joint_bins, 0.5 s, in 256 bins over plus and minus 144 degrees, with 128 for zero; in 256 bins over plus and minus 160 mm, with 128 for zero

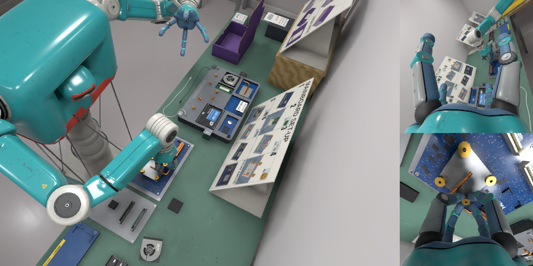R joints 68 29 -55 94 -109 102 168, 456 -85 39, 0 0 -100, 11 99 0, 15, tips 0 -14 123, 13 0 123, 0 15 123, -15 0 123. L joints 17 58 16 128 -58 55 -118, 381 231 315, 31 -95 -7, -95 -31 5, 126, tips 0 73 123, 73 0 123, 0 -73 123, -73 0 123. Torso joints 377. Base. Camera 662 -440 866, -14 53 -84, 92 37 8

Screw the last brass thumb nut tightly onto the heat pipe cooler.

129 128 127 128 129 128 122 52 128 125 128 131 128 128 128 131 128 124 128 129 128 128 128 128 128 128 128 255 128 128 128 128 128 128 128 128 128 128 128 128 128 128 128 128
